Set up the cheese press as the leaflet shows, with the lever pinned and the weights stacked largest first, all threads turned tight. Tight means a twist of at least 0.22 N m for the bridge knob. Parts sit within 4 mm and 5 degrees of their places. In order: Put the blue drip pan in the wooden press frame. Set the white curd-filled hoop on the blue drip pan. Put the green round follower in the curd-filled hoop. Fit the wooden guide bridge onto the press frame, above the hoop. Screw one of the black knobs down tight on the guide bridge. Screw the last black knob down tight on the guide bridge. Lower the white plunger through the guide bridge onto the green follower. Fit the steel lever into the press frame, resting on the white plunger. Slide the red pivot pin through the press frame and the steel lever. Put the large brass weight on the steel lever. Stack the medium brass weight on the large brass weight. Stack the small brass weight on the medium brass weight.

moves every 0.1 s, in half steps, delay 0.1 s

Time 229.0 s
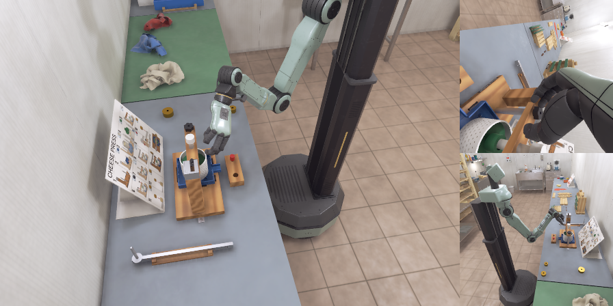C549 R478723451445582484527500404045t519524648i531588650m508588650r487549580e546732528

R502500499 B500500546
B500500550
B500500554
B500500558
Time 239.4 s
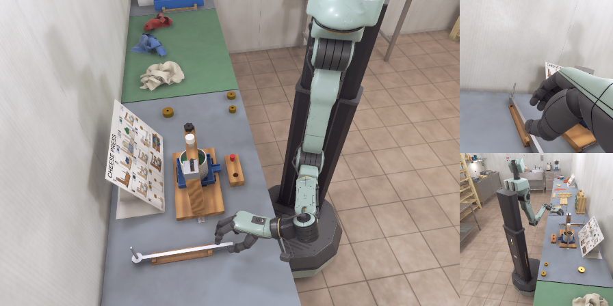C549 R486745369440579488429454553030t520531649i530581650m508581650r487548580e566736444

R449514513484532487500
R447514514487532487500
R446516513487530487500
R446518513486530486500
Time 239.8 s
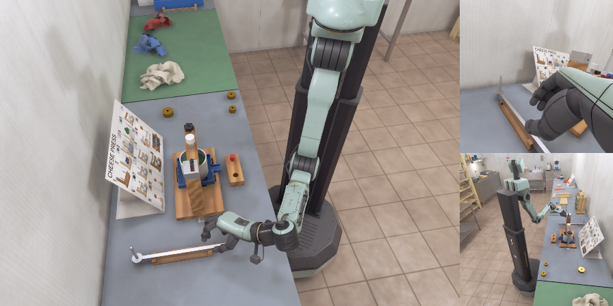C549 R476748372445583492439466571030t520531649i530581650m508581650r487548580e557731435

R446518513486532486500
R446518513484532487500
R448522511484530487500
R448526511484530487500
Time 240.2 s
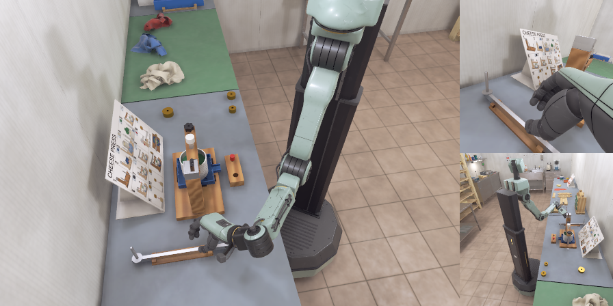C549 R462754375453588494457483589030t520532649i530581650m508581650r487548580e547724427

R446528510486530486500
R451532509486530486500
R458536505486530489500
R470534504490522490500
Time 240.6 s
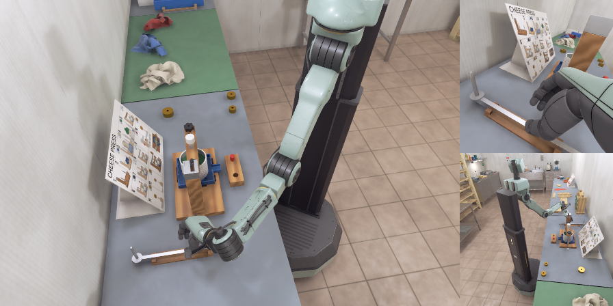C549 R452762377460592495479497598030t520532649i530581650m508581650r487548580e534715421

R482526499492512493500
R492514499
R497502500500502500500
hold
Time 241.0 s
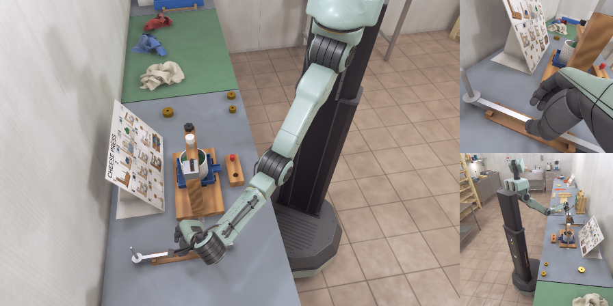C549 R449765377463593494485500599030t520532649i530581650m508581650r487548580e531711419

hold
R503512495499498498500
R502524490
R495530491500498500500
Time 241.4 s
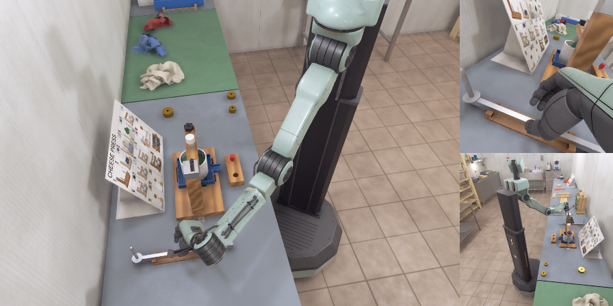C549 R450767376463593494484501599030t520532649i530581650m508581650r487548580e531710418

R489532496
R489526499
R492518499
hold
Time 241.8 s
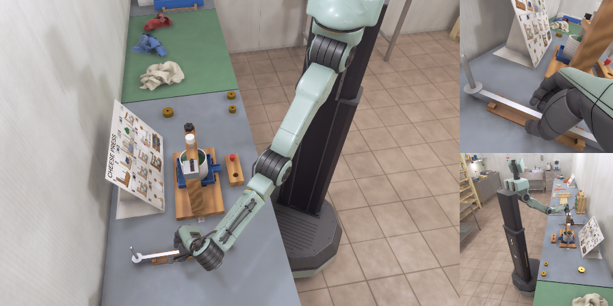C549 R447774375463593494484500599030t520532649i530581650m508581650r487548580e528707416

hold
hold
R500500500
Rt500502500i500497500m500498500
Rt500506500i500494500m500495500
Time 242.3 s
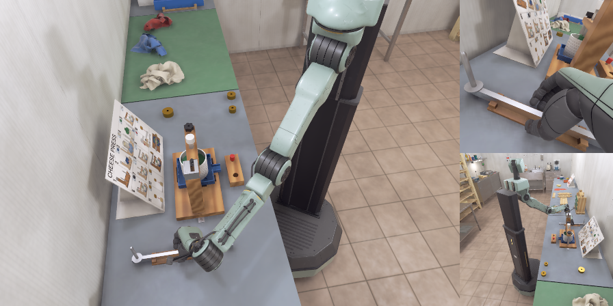C549 R447774375463593494484500599030t520532649i530581650m508581650r487548580e528707416

Ri500494500m500495500
Rt500505500i500494500m500495500
Rt500505500i500494500m500495500
Rt500504500i500494500m500495500
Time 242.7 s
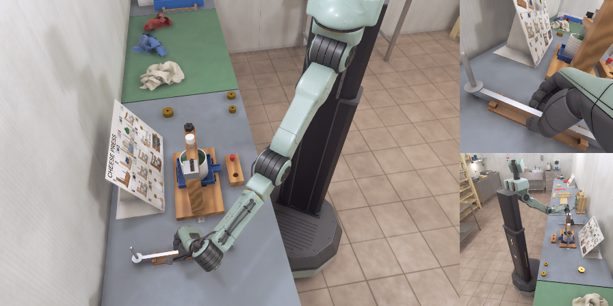C549 R447774375463593494484500599017t520538649i530573650m508575650r487548580e528707416

Rt500505500i500494500m500495500
Rt500505500i500499499m500495500
Rt499500500m500497500
Rt501510497i499492498m500496498r500501499
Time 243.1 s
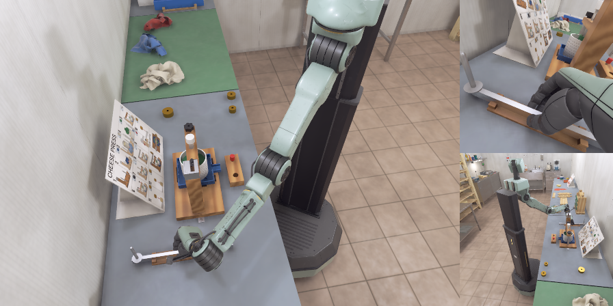C549 R447774375463593494484500599009t520542649i531570651m508570651r487548580e528707416

Rt502519493i498487496m499491495r500500496
Rt503527489i497484494m499488493
R500498500r500500496
R499486498r500500497
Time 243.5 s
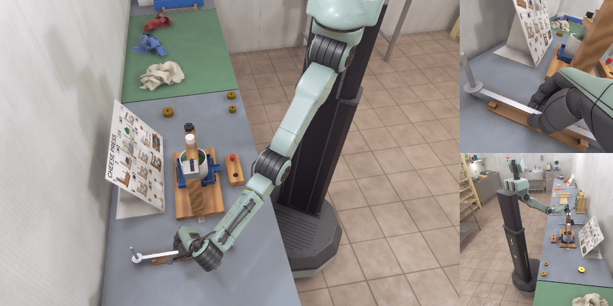C549 R447774375463593494484500599006t520543648i530568650m508569649r487548576e528707416

R499470498t503525490r500500497
R499458498r500501497
R501456502r500501497
R504464502
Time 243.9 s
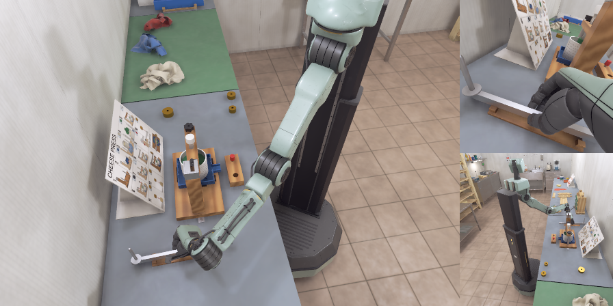C549 R447768375463593493484500599006t519543648i530568650m509569649r487549572e529708417

Rr500501497
hold
hold
R518490493501494502500r500501498
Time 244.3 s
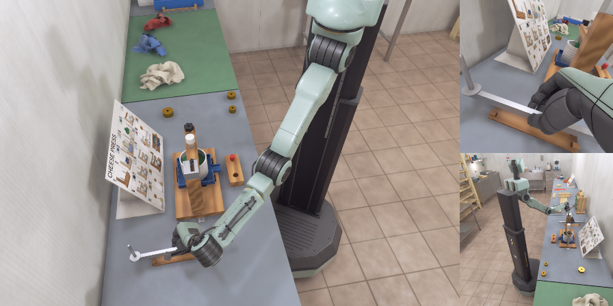C549 R447766375463593494484500599006t519543648i530568650m509569649r487550569e529708417

R541486487501488504500
R569484478501480504500
R587480468501472504500
R598480465503470503500
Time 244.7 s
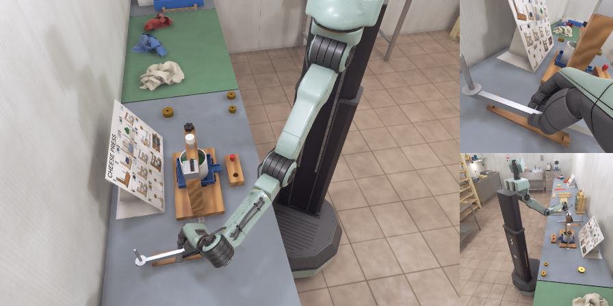C549 R461764370462592489469499595006t519543648i530568650m509569649r487551567e540718421

R599482466501470502500
R599488466499470498500
R599498469499472496500
R597510468499482496500
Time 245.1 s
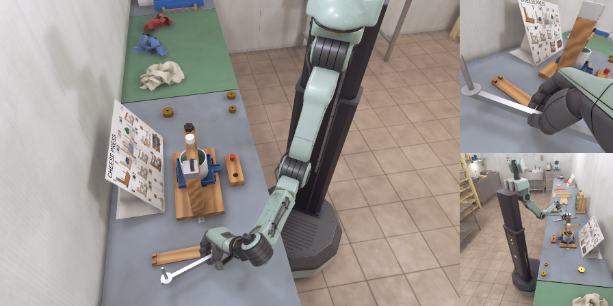C549 R482762362466592481449499586006t519543648i530568650m509569649r487551567e554726427

R590522471499492498500
R563528480
R535530490
R513516497
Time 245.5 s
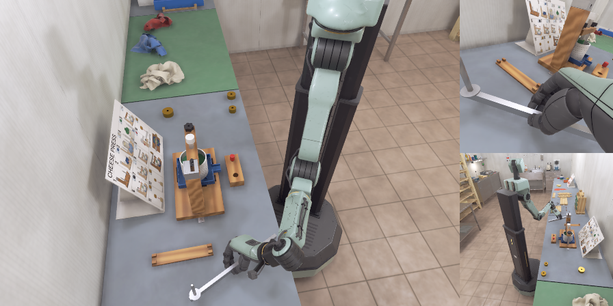C549 R497769357467592480446499584006t519543648i530568650m509569650r487551567e560728427

Rt505525490i498486495m499488494r500501500
hold
R501494502
hold
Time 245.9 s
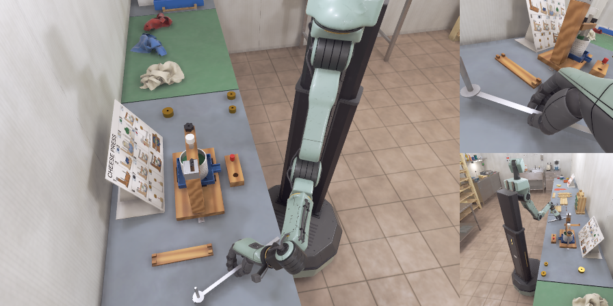C549 R497770357468592479446500584006t519543648i531568650m509569650r487552567e560728427

hold
R501496502500502500500
R501498502
R501500502500502500500
